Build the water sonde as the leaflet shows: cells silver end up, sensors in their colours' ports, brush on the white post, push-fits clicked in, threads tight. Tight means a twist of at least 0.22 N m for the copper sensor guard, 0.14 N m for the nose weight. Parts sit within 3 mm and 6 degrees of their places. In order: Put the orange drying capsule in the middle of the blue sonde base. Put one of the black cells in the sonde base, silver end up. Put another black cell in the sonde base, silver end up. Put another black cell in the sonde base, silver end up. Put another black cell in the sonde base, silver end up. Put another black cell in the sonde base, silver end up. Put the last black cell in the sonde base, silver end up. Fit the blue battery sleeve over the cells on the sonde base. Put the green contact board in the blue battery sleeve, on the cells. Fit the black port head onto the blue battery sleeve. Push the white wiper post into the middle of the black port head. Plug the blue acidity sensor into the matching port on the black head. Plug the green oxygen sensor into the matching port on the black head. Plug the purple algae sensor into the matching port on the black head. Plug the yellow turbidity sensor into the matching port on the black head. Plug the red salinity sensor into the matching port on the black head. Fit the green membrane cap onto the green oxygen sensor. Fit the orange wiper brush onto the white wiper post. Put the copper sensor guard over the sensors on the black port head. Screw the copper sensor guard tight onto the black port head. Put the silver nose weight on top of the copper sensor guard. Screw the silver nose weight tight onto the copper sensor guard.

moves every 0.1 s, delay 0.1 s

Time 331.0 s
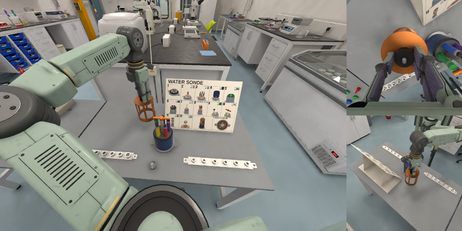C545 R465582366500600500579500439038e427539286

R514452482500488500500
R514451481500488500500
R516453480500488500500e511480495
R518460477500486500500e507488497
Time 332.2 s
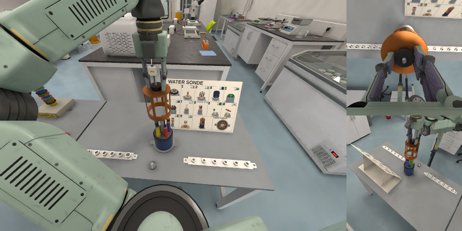C545 R487554337499600500600501498038e430529278

R502502497
hold
R500499500
hold
R499500500499500500500
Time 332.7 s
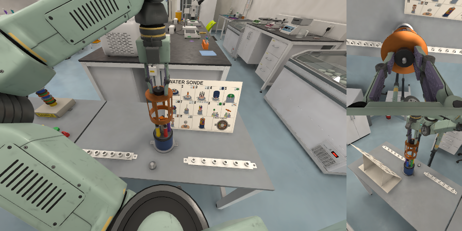C545 R488555336500600500600500501038e429529277

R498503500
R499511500
R499520500
R500529500500500499500
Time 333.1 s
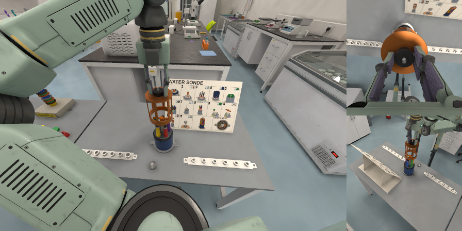C545 R488559336500600500600500501038e428531277

R500534500
R500536500
R500536500
R500530499
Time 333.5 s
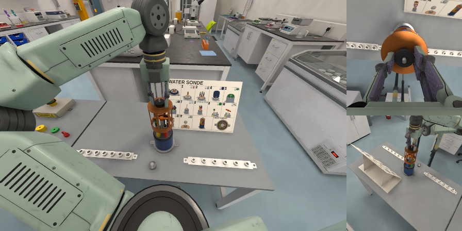C545 R488574336500600500600500500038e424537277

R500521499
R500513500
R500507500
R500504500
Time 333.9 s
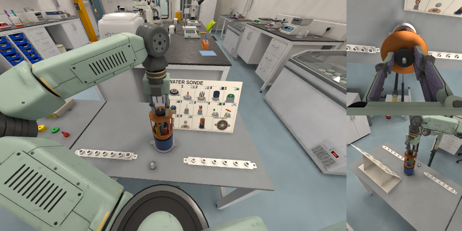C545 R488583336501600500600499501038e422540277

R500502499
R500501499
hold
hold
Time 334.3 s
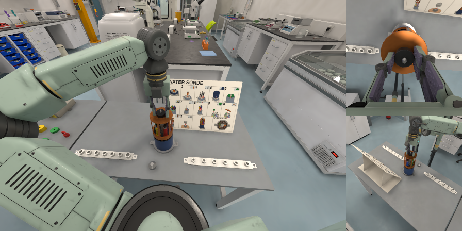C545 R488583336501600500600499501038e422540277

R499500500500511500500
R499500500500525500500
R500500500500540500500
R500500500500551500500
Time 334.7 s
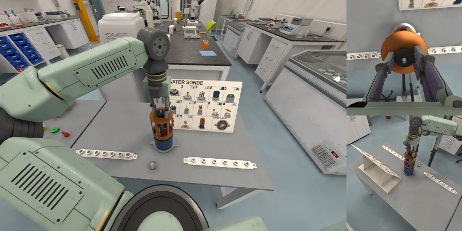C545 R488583336501600500595499470038e421545280

R500500500500557500500e498515509
R500500500500558500500e500501501
R500500500500558500500e500498499
R500500500500558500500e498501499
